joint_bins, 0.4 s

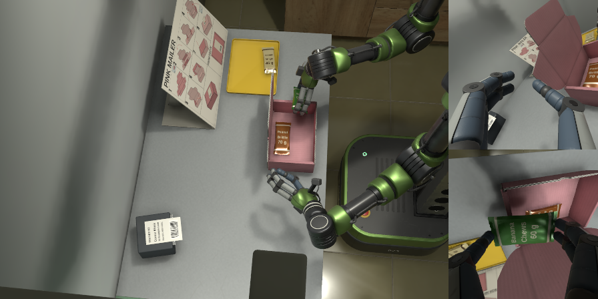R joints -33 3 105 -30 -110 -61, 466 -23 124, 24 24 -94, 0 97 24, 98, tips 0 -57 145, 12 58 146, -12 58 147. L joints 40 3 90 61 -110 -45, 524 292 207, 75 -66 -2, -47 -52 -71, 29, tips 0 24 145, 12 -23 147, -12 -22 146. Torso joints 696. Base. Camera 518 962 1831, 10 -41 -91, -99 -10 -6

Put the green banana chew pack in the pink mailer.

104 146 105 138 126 156 168 128 128 128 128 128 128 128 128 128 128 128 128 128 128 128 60 128 128 128 128 128 128 128 128 128 128 128 128 128
